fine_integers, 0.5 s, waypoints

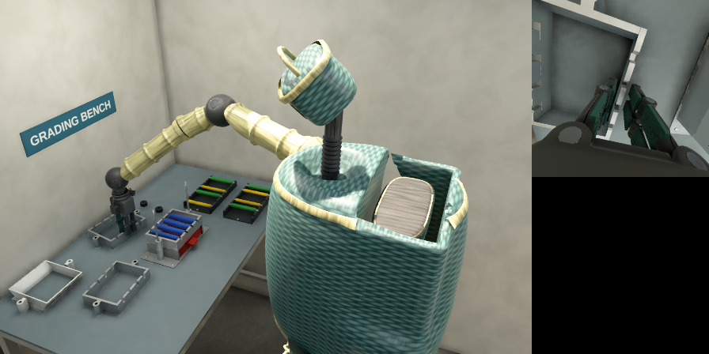R 918 -165 43, 0 0 -100, -99 12 0, 23. Base. Camera -201 869 1084, 38 -78 -50, -90 -43 -1
91801,-16520,4252,20816,-23475,4,2293,0,0,0

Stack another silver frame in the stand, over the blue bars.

91812,-16505,2288,20868,-23532,37,197,-4,0,-5
